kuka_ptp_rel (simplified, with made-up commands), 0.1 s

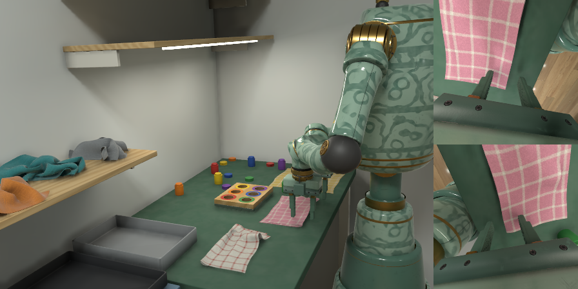R joints 3 -1 -54 97 138 121 103, 225 23 31, 0 0 -100, 100 0 0, 50. L joints 7 43 -56 118 57 -100 0, 224 199 31, 0 -1 -100, -100 1 0, 50. Torso joints 460. Base. Camera -101 1443 579, 43 -87 -24, -90 -43 -5

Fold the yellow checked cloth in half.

R: PTP_REL {A1 1.63, A2 0.83, A3 -0.77, A4 2.46, A5 -0.86, A6 4.37, A7 -1.54}
L: PTP_REL {A1 0.96, A2 0.13, A3 0.45, A4 2.04, A5 2.59, A6 -3.20, A7 2.06}
